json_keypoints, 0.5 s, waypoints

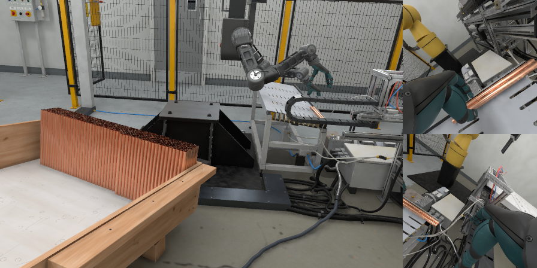R 524 -360 767, 0 0 -100, 100 0 0, 96, tips 15 -12 123, 21 106 124, 4 106 125, -13 107 122. L 608 -18 573, 0 1 -100, -100 1 0, 28, tips 15 -26 124, 21 -68 126, 4 -69 125, -12 -70 122. Base. Camera -51 -2215 1145, -6 92 -38, 100 9 4
{"right": {"points": [524.5, -359.6, 886.8, 466.4, -359.8, 766.8, 582.4, -359.8, 766.8], "thumb": [14.9, -12.0, 123.1], "index": [21.1, 105.6, 124.2], "middle": [3.9, 106.3, 125.3], "ring": [-12.6, 106.7, 121.6]}, "left": {"points": [607.1, -19.4, 692.9, 583.6, -18.1, 572.9, 631.5, -18.5, 573.0], "thumb": [14.7, -25.6, 124.0], "index": [21.0, -68.4, 125.6], "middle": [4.1, -68.6, 125.0], "ring": [-12.4, -69.8, 121.7]}, "base": [0.0, 0.0, 0.000]}

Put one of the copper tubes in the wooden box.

{"right": {"points": [524.5, -359.8, 886.9, 466.5, -359.8, 766.9, 582.5, -359.8, 766.9]}, "left": {"points": [629.0, -41.5, 654.7, 605.6, -40.5, 534.4, 654.8, -40.9, 534.9], "thumb": [14.7, -24.3, 124.2], "index": [21.0, -69.0, 125.7], "middle": [4.1, -69.0, 125.1], "ring": [-12.5, -70.4, 121.7]}}
